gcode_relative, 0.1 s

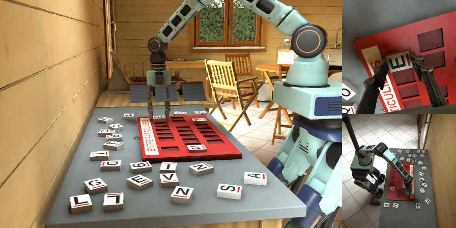R 509 -294 36, 0 0 -100, -100 0 0, 53. Base. Camera 624 1071 359, -12 -97 -23, -99 12 0

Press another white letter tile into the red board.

G91 G1 X0.1 Y-0.4 Z-3.6 A0.0 B0.0 C0.0 S43.9
